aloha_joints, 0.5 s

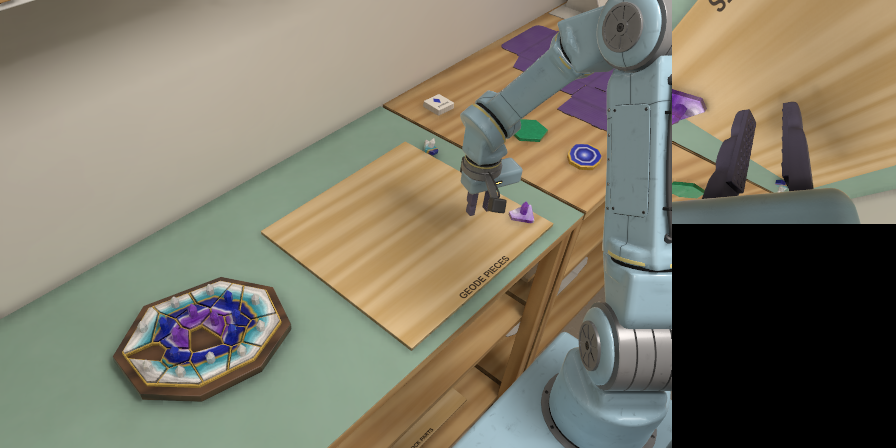R joints 44 27 25 123 -30 40 8, 432 -168 95, 0 0 -100, 40 92 0, 24. Torso joints 497. Base. Camera -28 636 884, 53 -51 -68, -70 -72 0
[0.775, 0.463, 0.438, 2.151, -0.521, 0.690, 0.140, 0.33, 0.497, 0.000, 0.000, 0.000]

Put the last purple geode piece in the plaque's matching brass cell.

[1.026, 0.560, 0.441, 2.031, -0.588, 0.738, -0.207, 0.33, 0.496, 0.000, 0.000, 0.000]
